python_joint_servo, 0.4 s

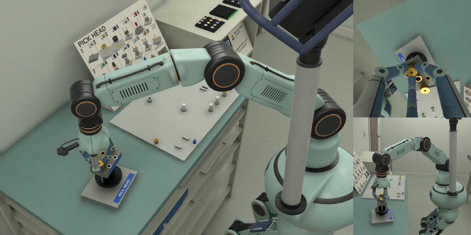R joints -56 46 53 -7 76 97, 358 535 159, 0 1 -100, 77 -63 0, 18, tips 0 -17 146, 14 7 146, -17 10 146. Torso joints 258. Base. Camera -285 889 1041, 49 -52 -70, -72 -69 1
arm.servo_j([-0.979, 0.805, 0.923, -0.129, 1.325, 1.688])
arm.gripper.move(0.018)
arm.move_thumb(0.000, -0.017, 0.146)
arm.move_index(0.014, 0.007, 0.146)
arm.move_middle(-0.017, 0.010, 0.146)
torso.move(0.258)
base.move(0.000, 0.000, 0.000)

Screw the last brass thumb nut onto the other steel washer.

arm.servo_j([-0.979, 0.802, 0.929, -0.130, 1.321, 2.184])
arm.gripper.move(0.004)
arm.move_thumb(0.000, -0.012, 0.143)
arm.move_index(0.007, 0.010, 0.143)
arm.move_middle(-0.011, 0.001, 0.142)
